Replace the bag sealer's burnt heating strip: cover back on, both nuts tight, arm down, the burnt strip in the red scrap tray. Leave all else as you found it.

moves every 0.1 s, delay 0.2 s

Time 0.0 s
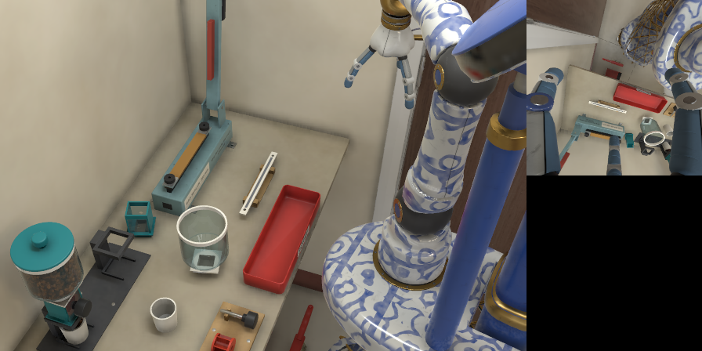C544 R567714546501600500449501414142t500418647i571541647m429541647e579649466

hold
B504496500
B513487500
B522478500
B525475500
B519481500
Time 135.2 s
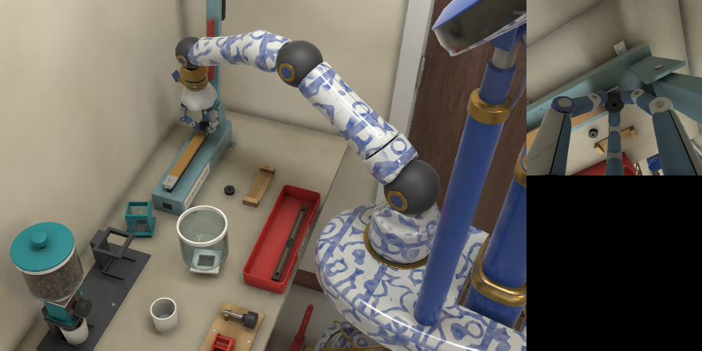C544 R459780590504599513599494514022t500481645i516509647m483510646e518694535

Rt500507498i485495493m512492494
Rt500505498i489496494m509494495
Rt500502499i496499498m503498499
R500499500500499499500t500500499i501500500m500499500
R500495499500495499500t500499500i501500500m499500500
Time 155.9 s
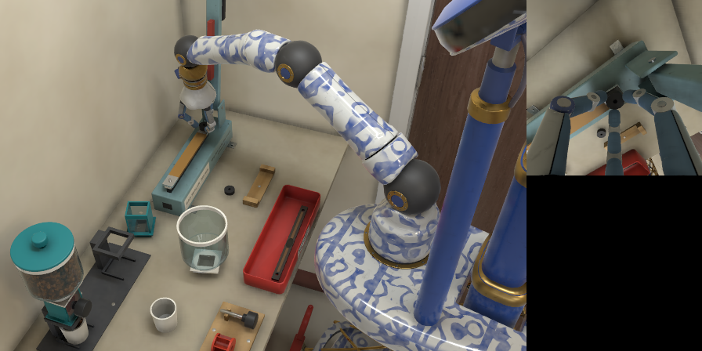C544 R459778590505599513599494514026t500480646i518512647m482511647e518693535

R500498499498444493500t500496500
R500499500497444493500
R500500500497444493500t500498500i501500499
R500501500497444493500
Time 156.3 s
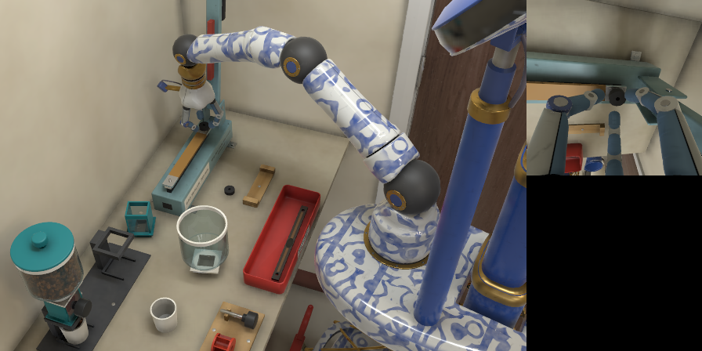C544 R458777588505599514560486579034t500476646i522514647m478513647e520692537

R501500500497444492500
R500500500497444493500
R500500500497444493500
R500500500497444493500e506505509
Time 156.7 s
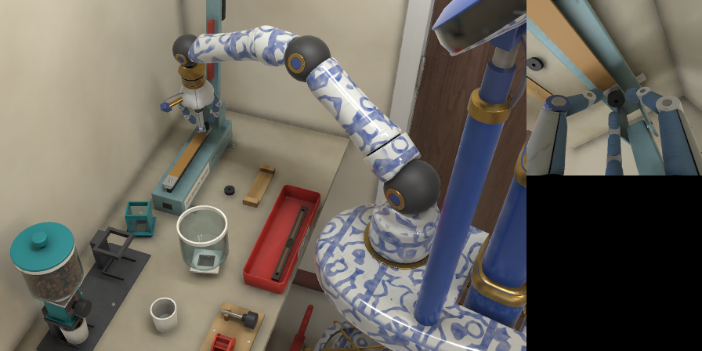C544 R458777588505599513479488597036t500474646i522513646m478513647e522694540

R500500500497444493500
R500500500497444493500
R500499500498444493500
R500499500498444493500
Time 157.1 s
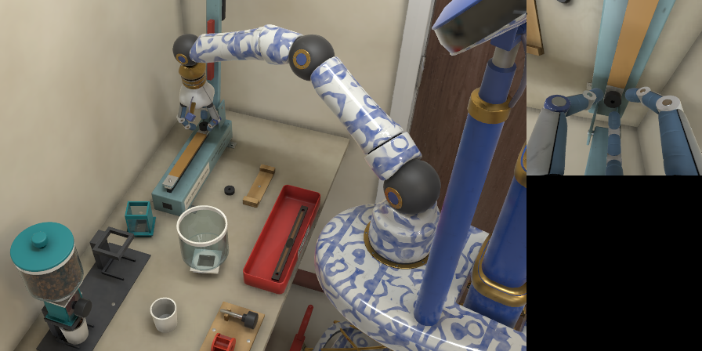C544 R458777589505599513413498549036t500474646i522513646m478513647e525695543

R501500500497444493500e505506508
R500500499497444493500
R500500500497444493500
R500501500498444493500
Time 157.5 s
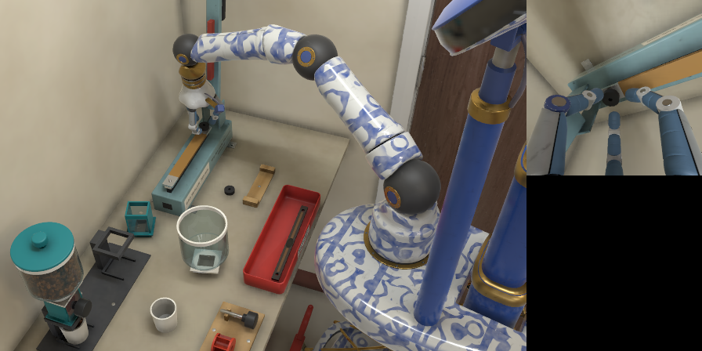C544 R458777589504599513406509467036t500474646i522513646m478513647e527697546

R501502503498444493500e505508508
R502504504498454494500
R502508504498471496500
R501508502499486498500
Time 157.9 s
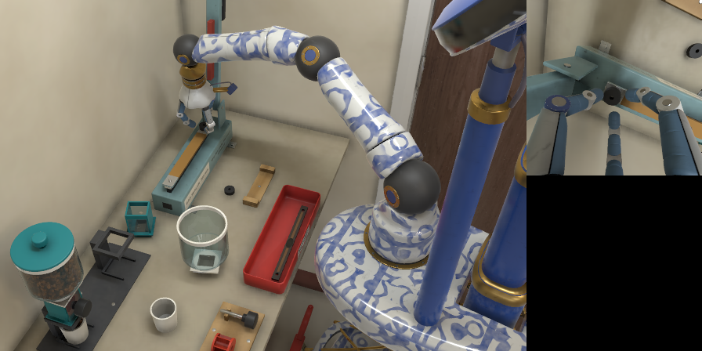C544 R458777589504599513462514408036t500474646i522513646m478513647e529700549

hold
R500501500
hold
hold
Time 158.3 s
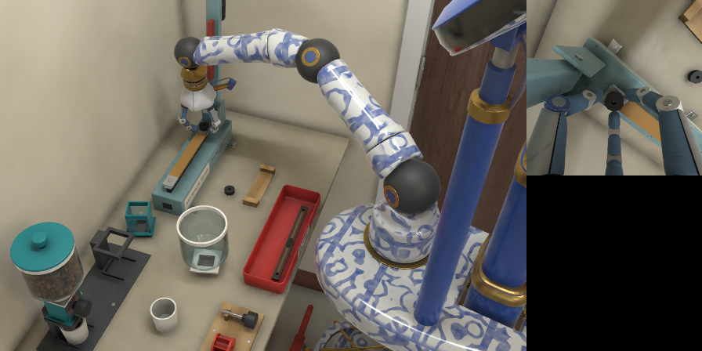C544 R459780590505599513481514403036t500474646i522513646m478513647e529702550

hold
Rt500502500i499499500m502499500
R501500500t500504500i497498500m504498500
hold
Rt500504500i497498500m504497500
Rt500504500i497498500m504497500
R500500500500504501500t500504500i497498500m504497500
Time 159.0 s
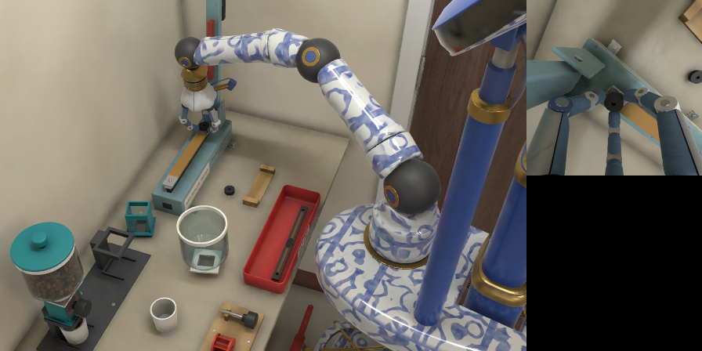C544 R459780590505599513481514403029t500478646i520512646m481511647e529702551

R500500500501522503500t500499500i497498500m501500500
R500500500502542505500i496498501
R501500500503552506500t500506498i495497498m507495497
R501499500503553506500t500512495i488495494m514490493e498495496
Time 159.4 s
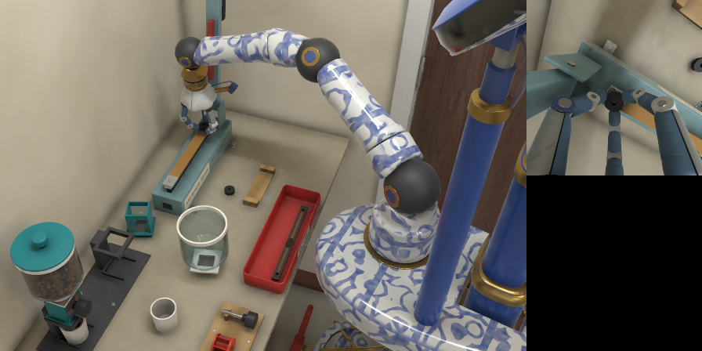C544 R459780590504599513459514410026t500479647i518510647m483511647e529702550

R500500500503553507500t500516493i483491489m520487488
R500500500503554507500
R500499500502554507500i484492491
R500499501502553507500i484493492
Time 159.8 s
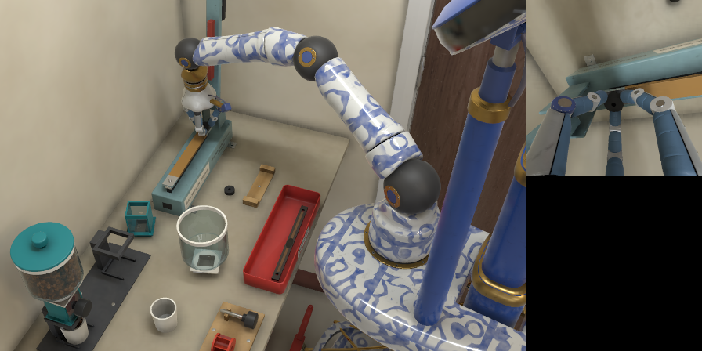C544 R459780590505599513406509468022t500481646i516508645m484512647e527699548

R500499501503553507500t500513494i484494492m518486488
R500499500503553507500e497496495
R500499501503553507500
R500499501503553507500
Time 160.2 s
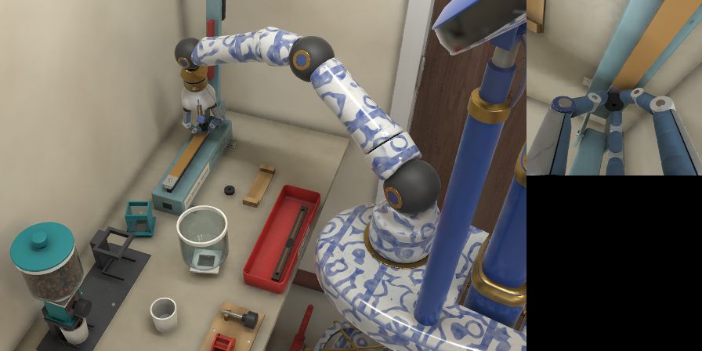C544 R459780590505599513411498546022t500482646i517508645m484512647e525697545

R500499500503553507500t500512495i483495491m518485488
R501499501503554507500
R501499501503554507500e496497495
R501499501503553507500
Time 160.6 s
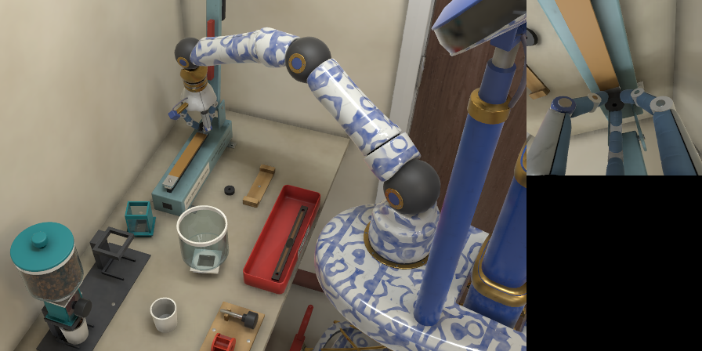C544 R459780590505599513472489595022t500482645i517508646m484513647e523696542

R501499500503553507500
R501499500503553506500i482495491m518484488
R501499500503553506500
R501499500504553506500
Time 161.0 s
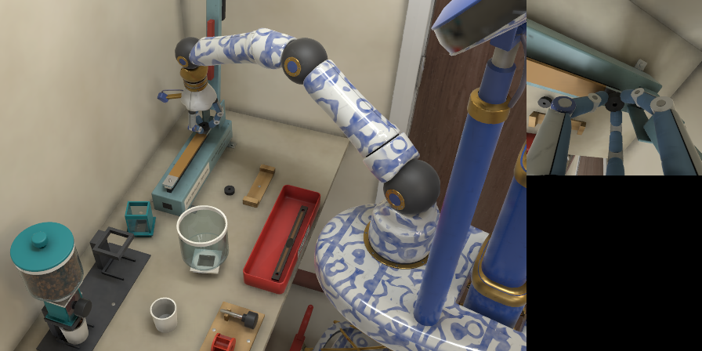C544 R459780590504599512551487585022t500482645i517509646m485513647e521695540

R501499500504553506500e496497493
R501499500503550506500
R501499500502531504500
R500499500501511501500
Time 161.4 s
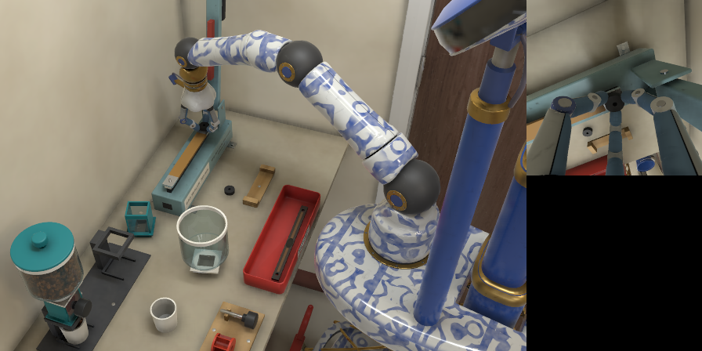C544 R459780590505599513597492523022t500482645i517510646m484511647e518694536

Rt500510496i485495492m516489491
Rt500508497i487496494m513491493
Rt500506498i490497496m510493495
Rt500502499i497499498m504497498
R501498499501499500500t500499500i501500500m499500500
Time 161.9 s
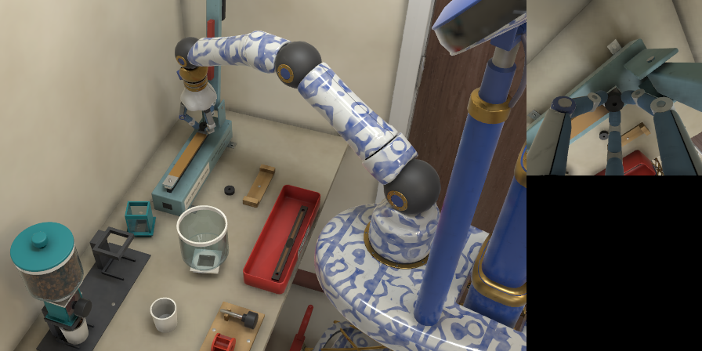C544 R459780590505599513600495504022t500481646i516510646m484511647e518694535

R500496498500495499500m499500500
R499493497500488498500t500499500i501501500m499501500
R499493496499472497500t500498500i502501500m498501500
R499494496498456495500t500496500i504502500m495503500
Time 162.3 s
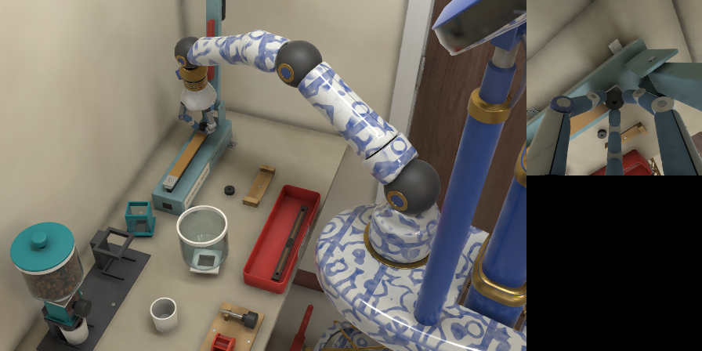C544 R459779590505599513599494510026t500479646i518511647m483511647e518693535

R499497498497449493500t500496500i504502500m495502500
R500499499497448493500t500497500
R500500500497448493500t500498500
R501500500498448493500i501500500
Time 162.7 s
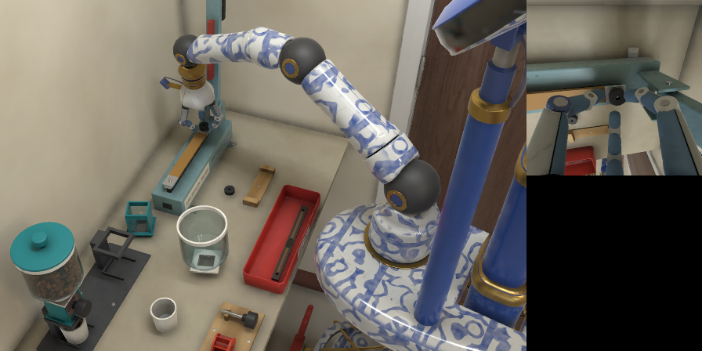C544 R458777588505599513572487568034t500476646i521513647m478513647e520692536

R500500500498448494500e507503510
R500499500497448494500
R501500500497448493500
R500500500498448493500
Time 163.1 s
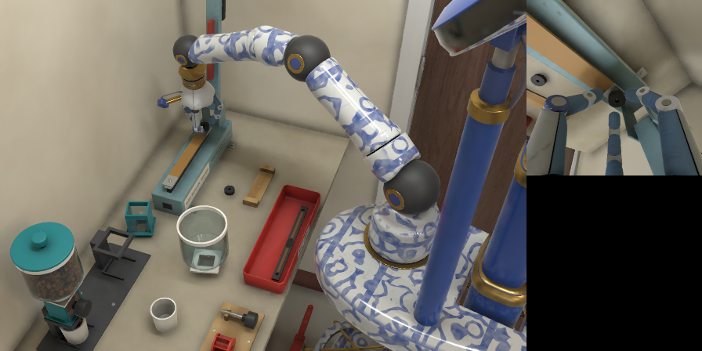C544 R458777588504599513501487599036t500474646i522513647m477513647e522693539

R500500500497448493500
R500500500497448493500
R500502502497448494500
R501503503498451494500e506507510
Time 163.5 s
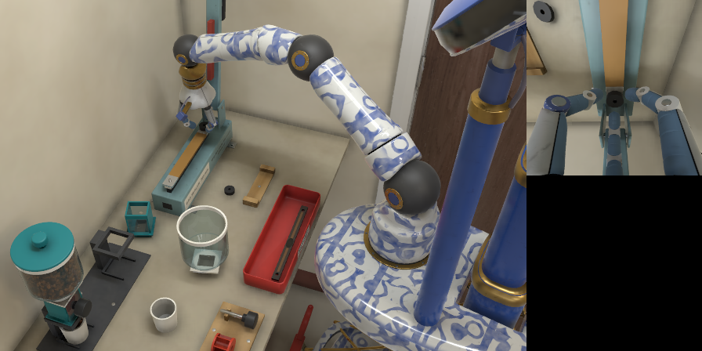C544 R459777588505599513429494570036t500474646i522513647m477513647e524695542

R502505504499465495500
R502508503499481497500
R500506502499492499500
hold
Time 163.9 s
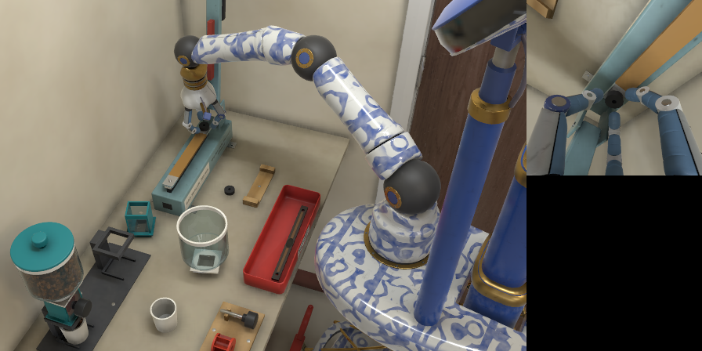C544 R459779590505599513401503517036t500474646i522513647m477513647e526697546

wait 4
R501501500i501501500
hold
hold
hold
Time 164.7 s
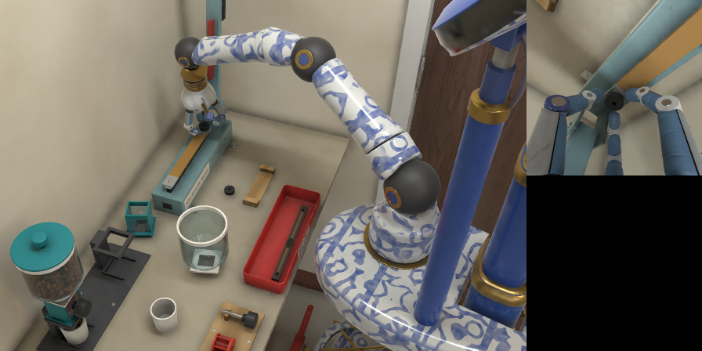C544 R459780590505599513401503513036t500474646i522513646m477513647e526698546

R500500500t500504501i497498501m505497500
hold
Rt500504500i496497500
Rt500506500i495497500m505497500
Rt500506500i495497500m505497500
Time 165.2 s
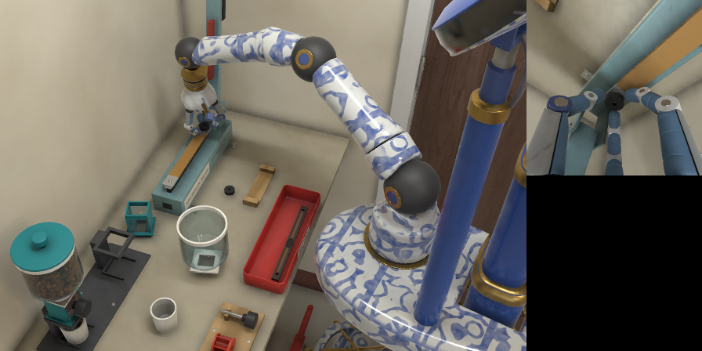C544 R459780590505599513401503513031t500477647i521512647m480512647e526698546

Ri498499500m501499500
Rt500509495i488493493m513492492
R499501500500503501500t500519489i476486484m526485483
R499500500501520503500t500523486i471483479m530482478
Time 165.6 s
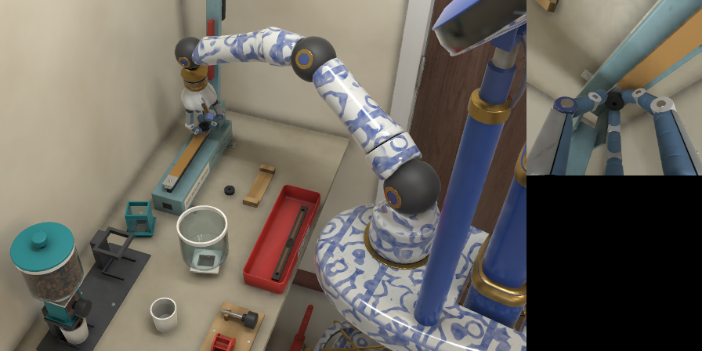C544 R459780590505599513401503513025t500481648i518511647m482511648e526698546

R500499500502537504500t500520489i476486484m526486483
R500499499503545505500t500522488i473485482m527483481
R500499499503547506500t500524486i469485479m529481478
R500499500502547507500t500525485i467484477m530479476
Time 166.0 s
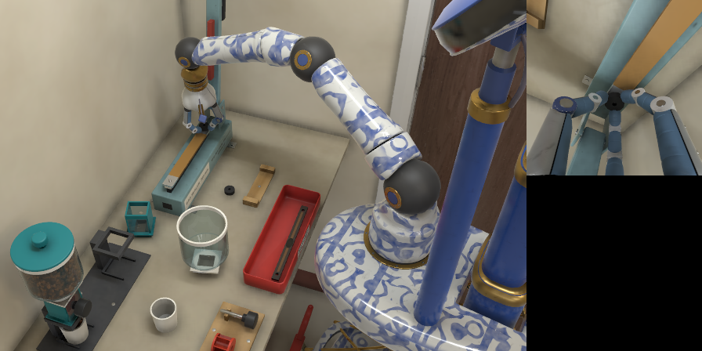C544 R459780590505599513409499541021t500482646i517508646m485511646e525698545

R500499500502547506500
R499499501500547506500t500519490i473488483m524482483e498500498
R499499501498547507500t500516491i474490485m520482485
R500499502495547507500t500519489i471489482m523480482
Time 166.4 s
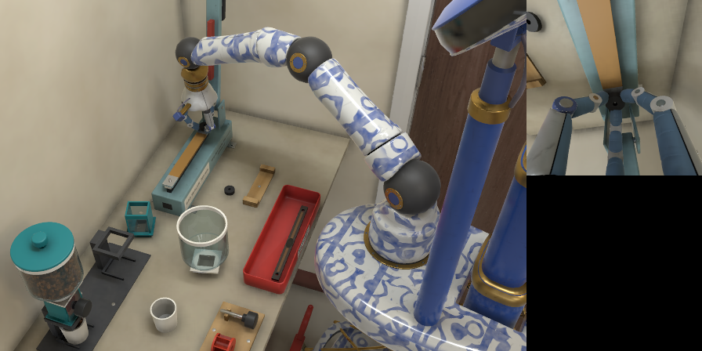C544 R459780590505599512458491590021t500483645i518508646m486512646e523696542

R500499502493546506500t500522488i468488479m525479480
R500499502495540504500t500525486i465487476m528477477
R499498501497530502500
R499498501499517501500m526477478
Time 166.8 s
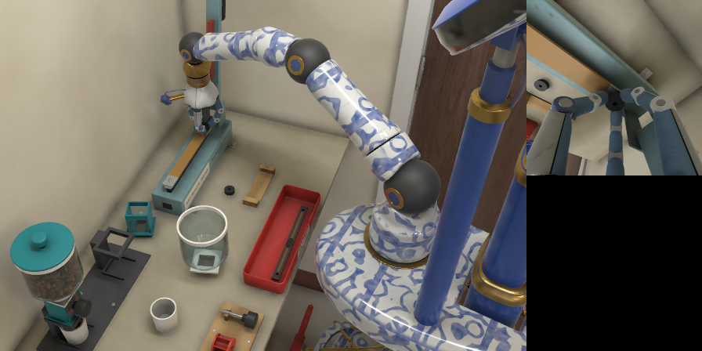C544 R459780590502600503526497596021t500482645i518507646m487511645e523698543

Ri463489475m525475478
hold
Ri463490475m524474478
Rt500519490i471489482m521482484
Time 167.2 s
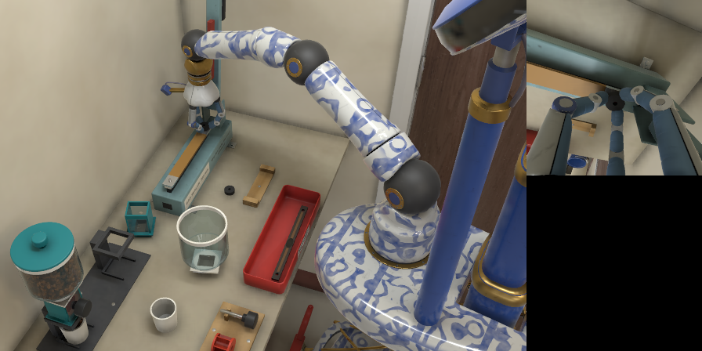C544 R459780590501600500553500585021t500482645i519506646m488512645e522698543

Rt500507497i489497496m507492496
Rt500499500i501500500m499500500
Rt500499500i501501500m499500500
Rt500499500i501502500m499500500
Rt500499500i502502500m499500500
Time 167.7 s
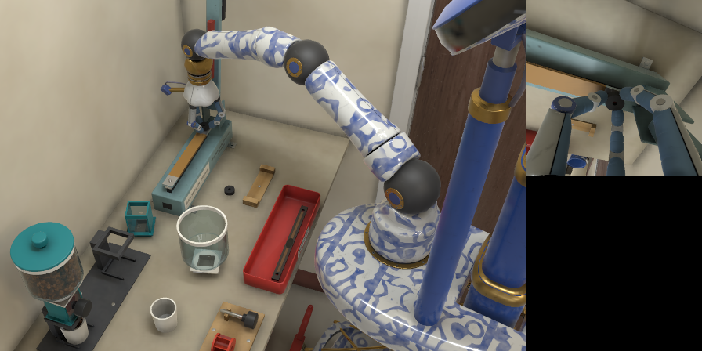C544 R459780590500600500553500585024t500480646i520506647m486514646e522698543

Rt500495500i504504500m495502500
Rt500492500i504505500m491501500
Ri503505500m490500500
Rt500496500i501504500m494499500
Rt500499500
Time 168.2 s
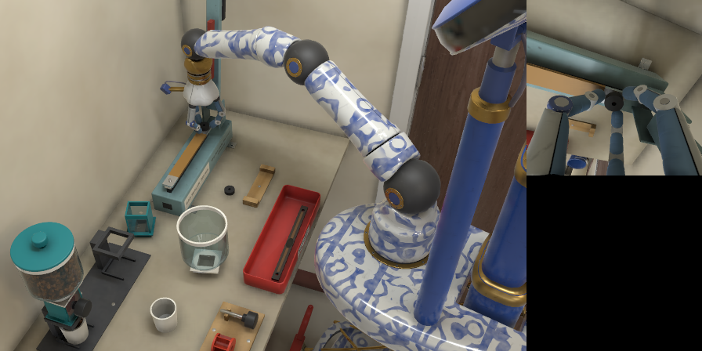C544 R459780590500600500553500585033t500475646i523510646m482515646e522698543

hold
hold
R500493500i501501500
R501486498500498500500
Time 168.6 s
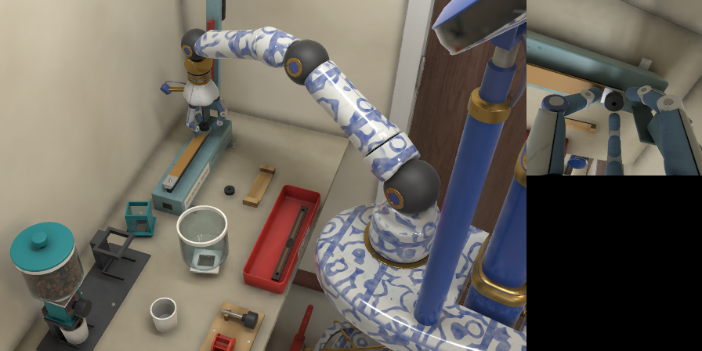C544 R459780590500600500553500585040t500471646i524513646m476514646e522698543

R507485490500485500500e512483499
R514489481500471500500
R518494475500461500500
R519499471500455500500
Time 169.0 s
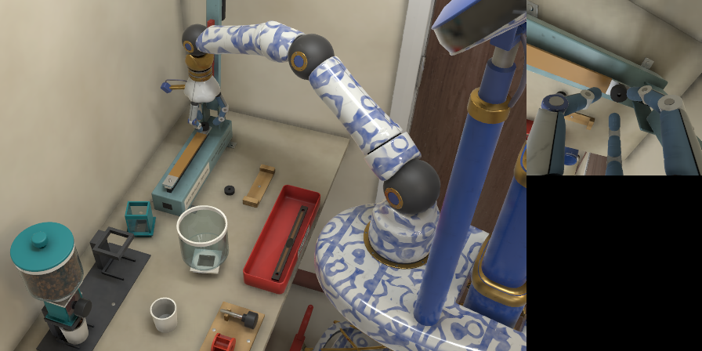C544 R461775588500600500539500592041t500471646i525514646m476514646e525695543

R520503470499453500500
R519506470499453500500
R516510471499453500500e518489502
R513514472499453499500e515495504
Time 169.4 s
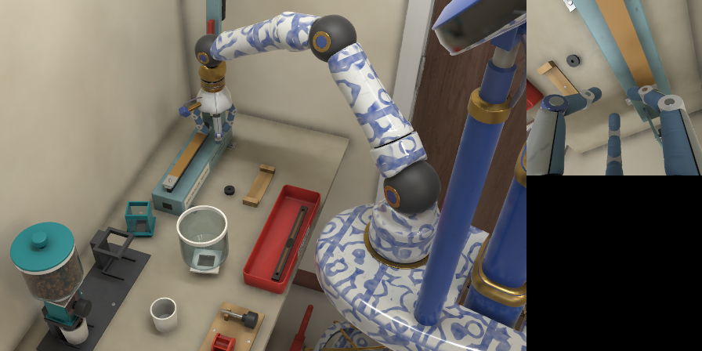C544 R470775575500600501472499596041t500471646i525514646m476514646e535682540

R509518473500453500500e510500505
R507522473500453500500e507503507
R506524474499453500500
R504523476499456500500
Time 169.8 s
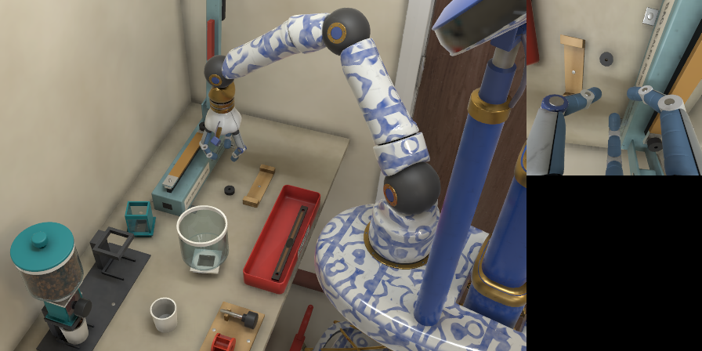C544 R475782563500600501416499554041t500471646i525514646m476514646e541679541

R503519480500465500500
R503514486500475500500
R501507493499487500500
hold
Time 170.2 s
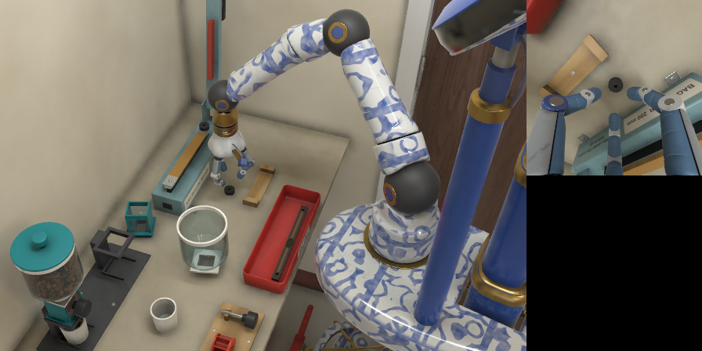C544 R477792553500600501400500498041t500471646i525514646m476514646e542681544

R500500500500500500500
hold
R500500500500501500500
R500505500500505500500
R500511501500509500500
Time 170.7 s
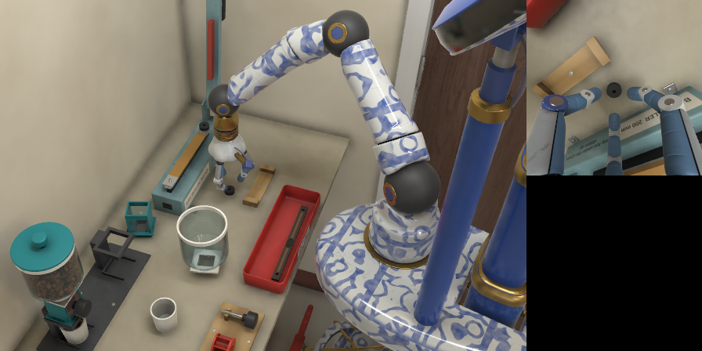C544 R477793552500600500400500490041t500471646i525514646m476514646e542682545

R500516501500511500500
R500518501500512500500
R500516500500509500500
R499512500
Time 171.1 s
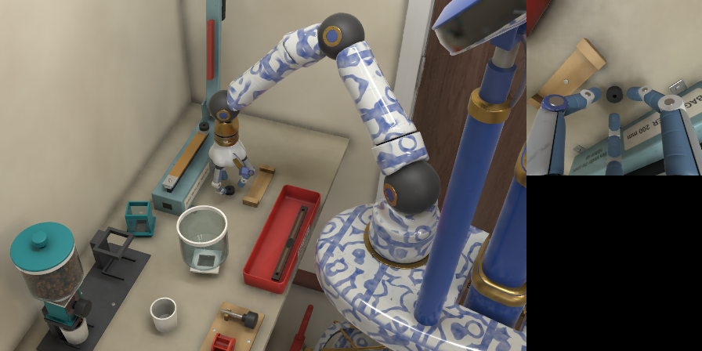C544 R477798552500600500400500504041t500471646i525514646m476514646e540684545

R500506500
hold
hold
R500500500
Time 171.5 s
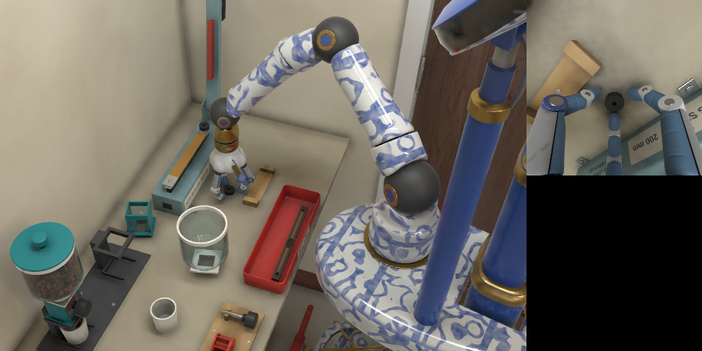C544 R476803552500600500400500509041t500471646i525514646m476514646e537686546

Rt500502500i498499500m501499500
Rt500504500i496498500m503498500
Rt500504500
Rt500504500i496498500m503498500
Rt500504500i496498500m503498500
Rt500504500i496498500m503498500
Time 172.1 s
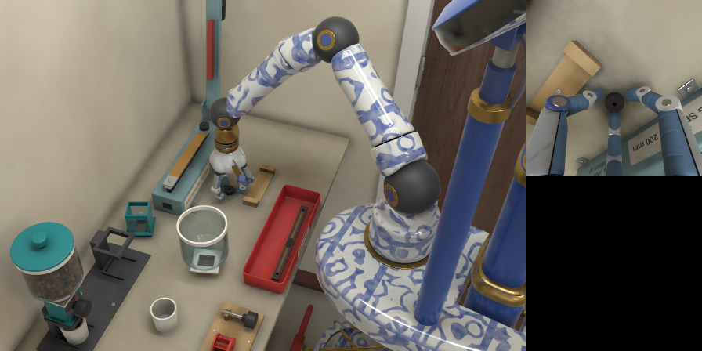C544 R476803552500600500400500509034t500475646i522513646m478513646e537686546

Rt500504500i496498500m503498500
Rt500504500i496498500m503498500
Rt500504500i496497500m503498500
Rt500501500i499499499m501500500
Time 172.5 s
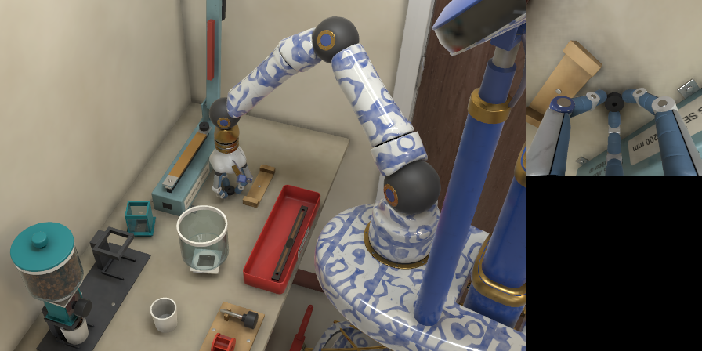C544 R476803552500600500400500509026t500480646i518511647m481511646e537686546

Rt500505498i493496496m507496497
Rt500510495i487492492m513493493
R500499500t500513493i484490491m516491491
R500491500t500512494i485491492
R499482500500497500500e508493499
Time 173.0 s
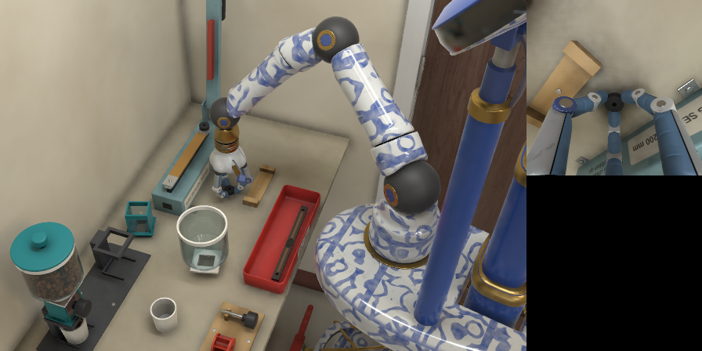C544 R476803552500600500400500509023t500481646i516510646m482510646e537686546

R496475497500482500500e510493500
R493470494500466500500m514491493e511494501
R491469492500456500500e510497503
R489470492500450500500
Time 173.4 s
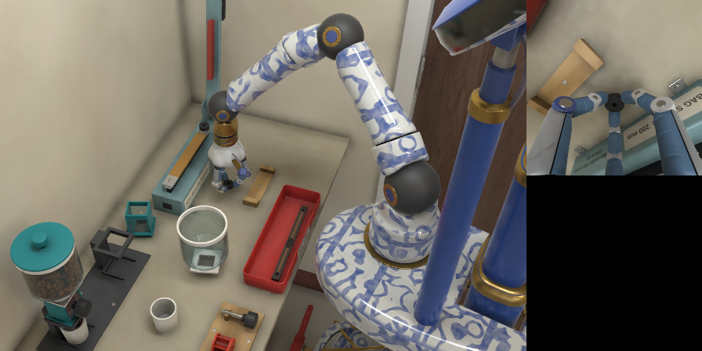C544 R476796552500600500400500498022t500482646i516509646m483510645e540684545

R488472492500448500500
R486473492500448500500
R483477491499448500500
R480481492499448500500e493514508
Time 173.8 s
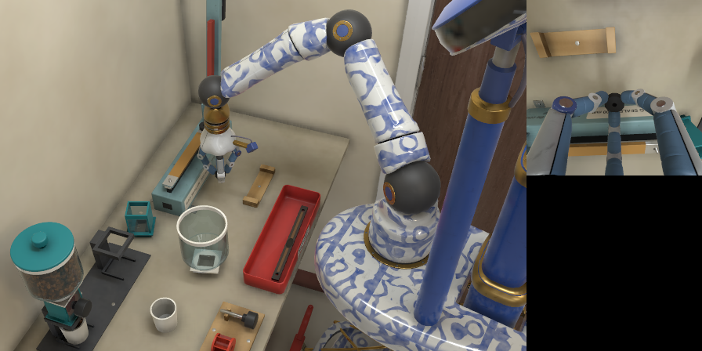C544 R471783549500600501426500432022t500482646i516510646m483510646e543683546

R477484493500448500500e488518507
R474488494500448501500
R471491494500448501500
R469493495500448501500
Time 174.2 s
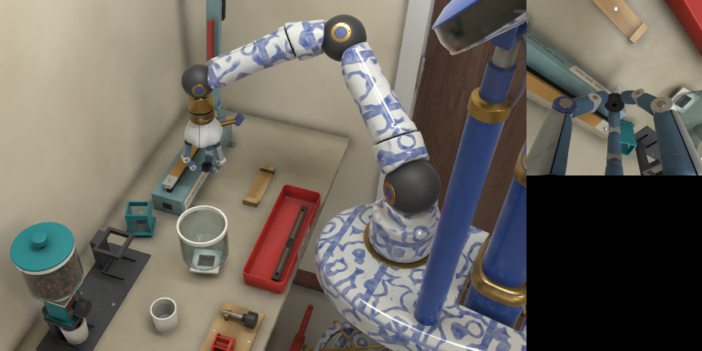C544 R463773545500600500496500400022t500482646i516510646m483510646e540688549

R469494495500448501500
R470494495500450501500
R475495496500459501500e478517493
R482496496500470501500e484513495
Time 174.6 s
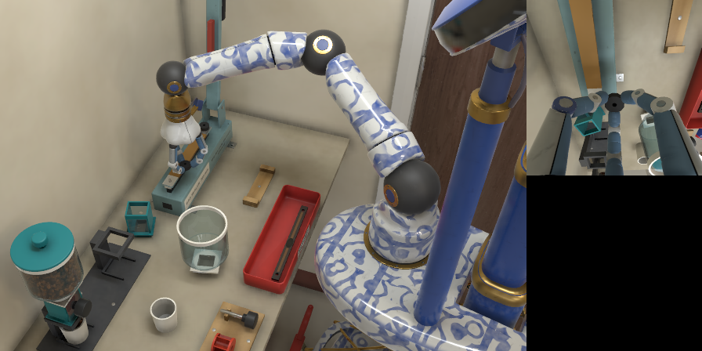C544 R450770543500600500568499427022t500482646i516510646m483510646e530697548

R491498498501483501500
hold
hold
hold
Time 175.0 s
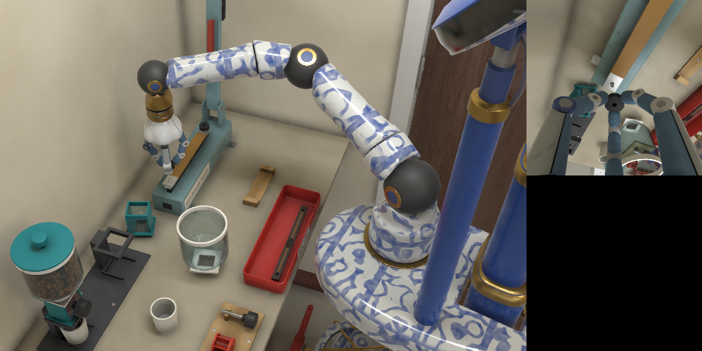C544 R441768541500600500594500465022t500482646i516510646m483510646e522702545

R499507501i484491492m516491492
R497515502
R498519501
R500518500
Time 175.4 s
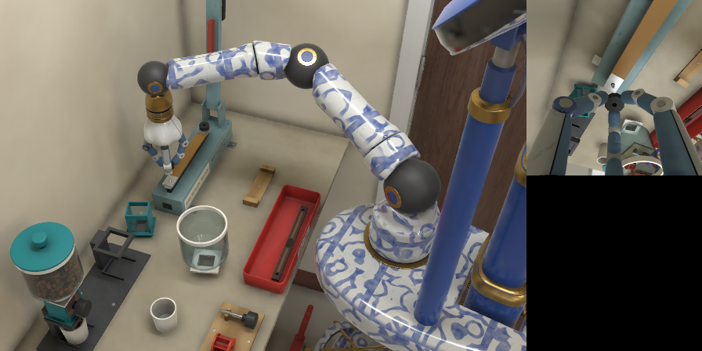C544 R441769541500600500594500465022t500482646i516510646m483510646e522703546

R500514500
R500509501
R500506500
R500505500500504500500
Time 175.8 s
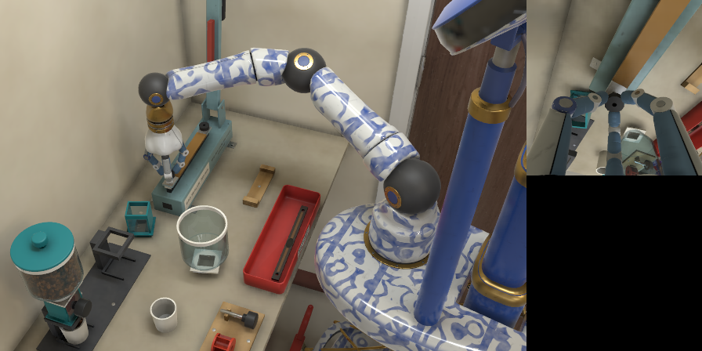C544 R441777542500600500594500465022t500482646i516510646m483510646e521706546

R500503500500523500500
R501500500500543500500e500495498
R501499500500553499500
R501499500500555499500
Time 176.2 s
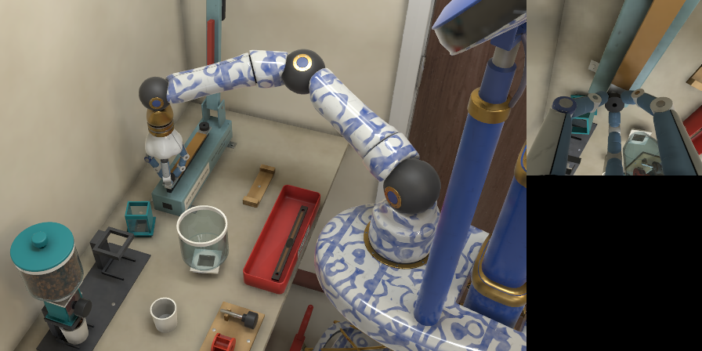C544 R441779542500600500588500452022t500482646i516510646m483510646e521706546

R501499500500555500500t500512494m516490491e499492496
R501499500500554500500
R500499500500554499500
R500499500500555499500e497492493
